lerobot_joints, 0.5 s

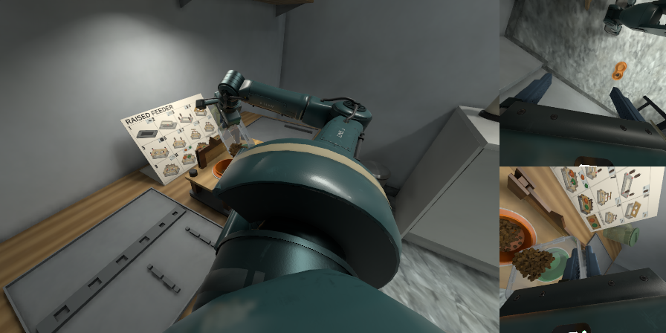R joints 97 110 -87 106 -119 72 -51, 341 -672 256, 41 -50 -76, 60 -48 64, 12. L joints 107 104 -79 132 106 -113 131, 242 410 275, 1 0 -100, -98 -18 -1, 110. Torso joints 397. Base. Head -73 37. Camera 55 -83 539, 24 -76 -60, -95 -30 0
{"right_j1.pos": 96.6, "right_j2.pos": 110.0, "right_j3.pos": -86.6, "right_j4.pos": 106.1, "right_j5.pos": -119.2, "right_j6.pos": 72.3, "right_j7.pos": -50.6, "right_grip.pos": 11, "left_j1.pos": 107.3, "left_j2.pos": 103.9, "left_j3.pos": -79.0, "left_j4.pos": 132.0, "left_j5.pos": 106.0, "left_j6.pos": -112.8, "left_j7.pos": 131.1, "left_grip.pos": 100, "t1.pos": 397.1, "forward.pos": 0.0, "left.pos": 0.0, "turn_left.pos": 0.0, "pan.pos": -72.6, "tilt.pos": 37.1}

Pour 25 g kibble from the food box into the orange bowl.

{"right_j1.pos": 96.7, "right_j2.pos": 110.1, "right_j3.pos": -86.4, "right_j4.pos": 104.8, "right_j5.pos": -117.8, "right_j6.pos": 72.0, "right_j7.pos": -51.7, "right_grip.pos": 0, "left_j1.pos": 107.3, "left_j2.pos": 103.9, "left_j3.pos": -79.0, "left_j4.pos": 132.0, "left_j5.pos": 106.0, "left_j6.pos": -112.8, "left_j7.pos": 131.1, "left_grip.pos": 100, "t1.pos": 397.1, "forward.pos": 0.0, "left.pos": -0.1, "turn_left.pos": 0.0, "pan.pos": -72.6, "tilt.pos": 37.1}
